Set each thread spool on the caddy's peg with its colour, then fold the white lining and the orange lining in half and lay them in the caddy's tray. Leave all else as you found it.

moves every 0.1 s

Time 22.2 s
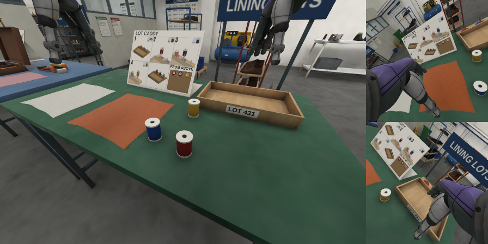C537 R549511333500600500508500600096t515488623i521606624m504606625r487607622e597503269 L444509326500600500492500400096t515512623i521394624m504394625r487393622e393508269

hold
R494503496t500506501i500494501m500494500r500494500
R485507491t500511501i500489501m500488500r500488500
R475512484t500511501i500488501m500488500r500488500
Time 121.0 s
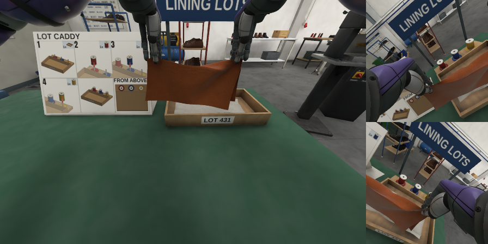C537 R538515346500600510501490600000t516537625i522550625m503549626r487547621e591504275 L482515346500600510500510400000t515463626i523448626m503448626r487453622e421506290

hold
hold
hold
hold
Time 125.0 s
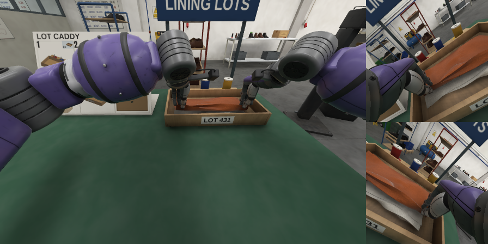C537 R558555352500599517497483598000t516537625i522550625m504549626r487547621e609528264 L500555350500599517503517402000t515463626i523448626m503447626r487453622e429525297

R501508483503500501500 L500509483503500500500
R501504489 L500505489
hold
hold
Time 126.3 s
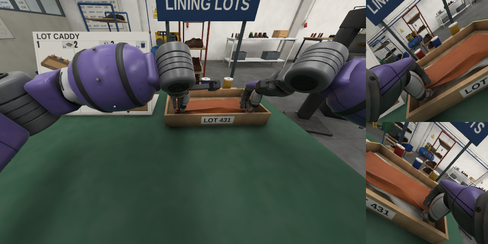C537 R559557347499598520498480598021t515529624i521566626m504564625r487564622e612529260 L500557346500598520503520402021t515471624i521435626m504435625r487436622e427526297

Lt500503500i500498499
Lt500500501i500501500
R500495499t500496500i500503500m500504500r500505500 L500495498t500503501i500497500m500496500r500496500
R500487497 L500487496
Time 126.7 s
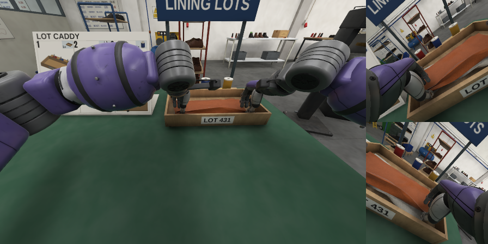C537 R558556347499598520498480598026t515527624i521567625m504567625r487568621e612529260 L500556345500598520503520402025t515473625i521433625m504433625r487433622e427526296

R500478496 L500479496t500503500m500497500
R500474496 L500474497
R500469497e498484501 L500468497e502480498
R499461496 L499461496
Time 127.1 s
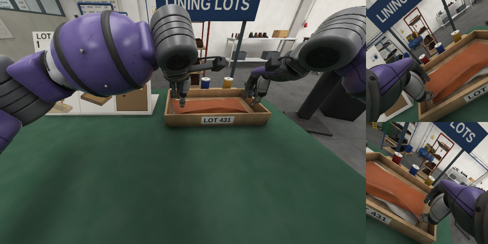C537 R558546345499598520498480598030t515524624i521569625m504569625r487570621e612525261 L500546344500598520503520402030t515475624i521431625m504431625r487431622e428520296

R496461486499500499500t500494500i500506500m500506500r500506500 L496461486499500500500t500505500i500495500m500495500r500494500
R493468470497501499500t500489500i500511500m500511500r500511500 L494469470497501500500t500511500i500489500m500489500r500489500
R491477458496502500500t500486500i500514500m500514500r500513500e502491496 L492477458496502501500t500515500i500486500m500486500r500485500e490483493
R491483452496503500500r500510500e507488486 L491482452496503501500e485476488
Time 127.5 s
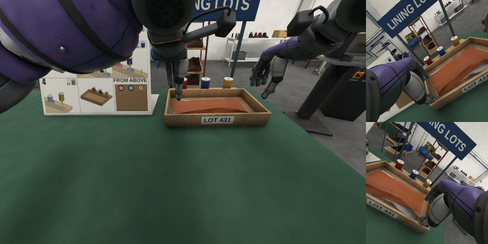C537 R556532333500599516499484599053t515513624i521581625m504581625r487582621e612518259 L498532331500599516501516401053t515487625i521419625m504419625r487418622e426512294

R492487451496502500500 L491486452496502500500e486478488
R492487451496502500500 L490488451496502500500m500498500e489484490
R492490458496502500500 L492490457496502500500e492486491
R494493469496502500500 L494492469496501500500e493483490
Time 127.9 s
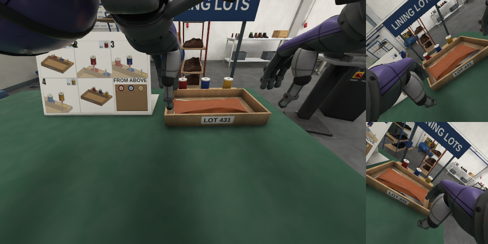C537 R552527314501599512502488599059t515510624i521584625m504584625r487585621e614513254 L494527312501599512498512401060t515491624i521416625m504416625r487415622e421505290

R496495480 L497495481e495484491
L499498491
R500500498
hold
